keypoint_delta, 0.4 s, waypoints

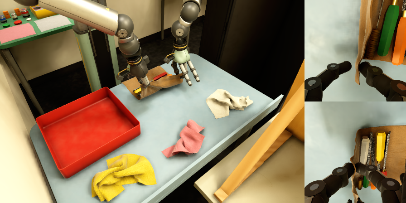R -50 604 719, 17 97 20, -61 -5 79, 0, tips 0 -9 146, 23 84 143, 0 6 148, -23 78 145. L 127 644 834, 6 99 -8, -57 10 81, 10, tips 0 15 145, 23 -100 131, 0 -13 146, -23 -103 129. Base. Camera 714, -1 70 71, 100 2 0

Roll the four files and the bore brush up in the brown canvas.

R500500500t500517492i500505496m500474485r500500500 L499499500503500496495501508t500497500i500498498m500504499r500500501 B500500500
